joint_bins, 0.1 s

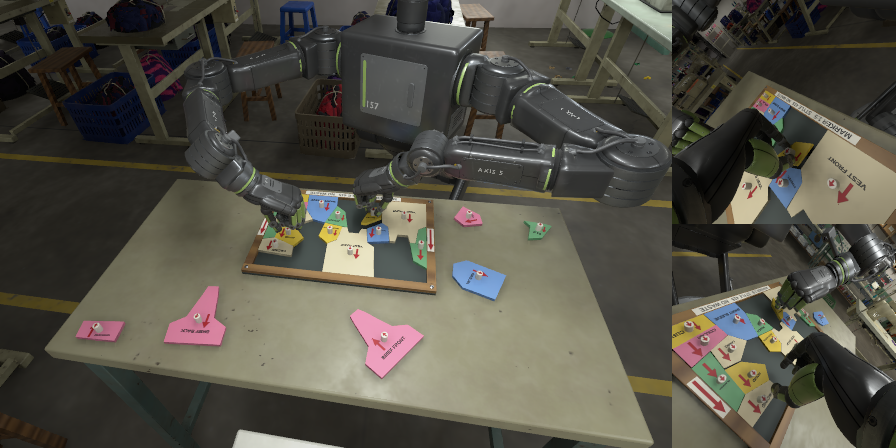R joints 90 26 -91 77 -52 81 99, 457 -45 70, -1 2 -100, -62 78 2, 15, tips 15 26 124, 15 68 126, 6 43 74, -10 41 66, -22 39 59. L joints 90 54 -97 136 90 -46 -8, 294 67 46, 0 -4 -100, -4 100 -4, 1, tips 15 -34 124, 16 -56 126, 7 -45 65, -10 -42 58, -22 -41 52. Torso joints 311. Base. Camera 867 366 608, -60 -42 -69, -55 84 -3

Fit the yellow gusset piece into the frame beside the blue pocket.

128 128 128 128 128 128 128 37 128 128 128 128 128 128 128 128 128 128 128 128 128 128 128 127 128 128 128 127 128 128 0 128 128 128 128 128 128 128 128 128 128 128 128 128 128 128 128 128 128 128
